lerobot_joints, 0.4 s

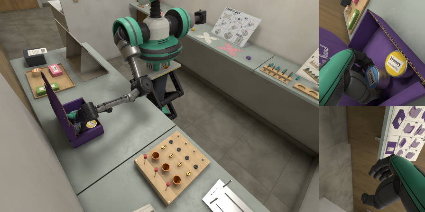R joints 16 89 -30 134 94 -21 -96, 437 -188 908, 80 12 -59, -25 95 -16, 44, tips 15 17 124, 21 76 125, 4 76 126, -13 77 121, -28 79 109. L joints -45 5 107 89 90 -93 -100, -146 636 868, 1 34 -94, -100 3 0, 45, tips 14 -17 124, 22 -79 125, 3 -76 126, -13 -70 121, -27 -72 109. Torso joints 238. Base. Camera -715 704 1574, 45 -51 -73, -66 -74 11
{"right_j1.pos": 16.3, "right_j2.pos": 89.5, "right_j3.pos": -30.0, "right_j4.pos": 133.7, "right_j5.pos": 93.7, "right_j6.pos": -20.9, "right_j7.pos": -96.4, "right_grip.pos": 46, "right_thumb_x.pos": 15.3, "right_thumb_y.pos": 17.1, "right_thumb_z.pos": 124.3, "right_index_x.pos": 20.8, "right_index_y.pos": 75.9, "right_index_z.pos": 125.4, "right_middle_x.pos": 3.6, "right_middle_y.pos": 76.3, "right_middle_z.pos": 125.5, "right_ring_x.pos": -12.5, "right_ring_y.pos": 76.9, "right_ring_z.pos": 121.4, "right_little_x.pos": -27.9, "right_little_y.pos": 78.6, "right_little_z.pos": 109.5, "left_j1.pos": -44.6, "left_j2.pos": 4.7, "left_j3.pos": 107.3, "left_j4.pos": 89.4, "left_j5.pos": 89.7, "left_j6.pos": -92.8, "left_j7.pos": -99.6, "left_grip.pos": 47, "left_thumb_x.pos": 14.5, "left_thumb_y.pos": -17.0, "left_thumb_z.pos": 124.2, "left_index_x.pos": 21.7, "left_index_y.pos": -78.9, "left_index_z.pos": 125.4, "left_middle_x.pos": 3.2, "left_middle_y.pos": -75.9, "left_middle_z.pos": 125.5, "left_ring_x.pos": -12.6, "left_ring_y.pos": -69.8, "left_ring_z.pos": 121.1, "left_little_x.pos": -27.4, "left_little_y.pos": -72.0, "left_little_z.pos": 109.0, "t1.pos": 237.7, "forward.pos": 0.0, "left.pos": 0.0, "turn_left.pos": 0.0}

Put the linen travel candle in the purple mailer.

{"right_j1.pos": 16.3, "right_j2.pos": 89.5, "right_j3.pos": -30.0, "right_j4.pos": 133.6, "right_j5.pos": 93.7, "right_j6.pos": -20.9, "right_j7.pos": -96.4, "right_grip.pos": 46, "right_thumb_x.pos": 15.2, "right_thumb_y.pos": 16.4, "right_thumb_z.pos": 124.2, "right_index_x.pos": 20.8, "right_index_y.pos": 75.3, "right_index_z.pos": 125.3, "right_middle_x.pos": 3.6, "right_middle_y.pos": 76.2, "right_middle_z.pos": 125.1, "right_ring_x.pos": -12.5, "right_ring_y.pos": 76.9, "right_ring_z.pos": 121.7, "right_little_x.pos": -27.7, "right_little_y.pos": 78.5, "right_little_z.pos": 109.3, "left_j1.pos": -43.6, "left_j2.pos": 4.2, "left_j3.pos": 106.2, "left_j4.pos": 88.7, "left_j5.pos": 88.8, "left_j6.pos": -91.8, "left_j7.pos": -101.0, "left_grip.pos": 32, "left_thumb_x.pos": 19.5, "left_thumb_y.pos": -54.0, "left_thumb_z.pos": 112.2, "left_index_x.pos": 20.5, "left_index_y.pos": -55.8, "left_index_z.pos": 120.3, "left_middle_x.pos": 5.2, "left_middle_y.pos": -62.9, "left_middle_z.pos": 121.6, "left_ring_x.pos": -12.7, "left_ring_y.pos": -69.7, "left_ring_z.pos": 121.2, "left_little_x.pos": -27.3, "left_little_y.pos": -71.9, "left_little_z.pos": 109.0, "t1.pos": 237.8, "forward.pos": 0.0, "left.pos": 0.0, "turn_left.pos": 0.0}
